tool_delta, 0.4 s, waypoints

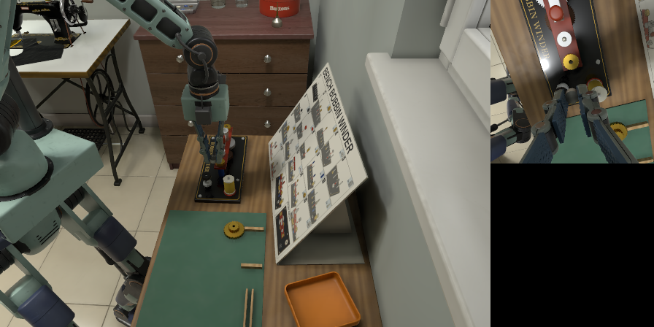R -103 594 696, 0 100 1, 100 0 -7, 16. Base. Camera 1512, -3 67 74, 100 4 0

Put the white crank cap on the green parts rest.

R407495537500499500484 B500500500
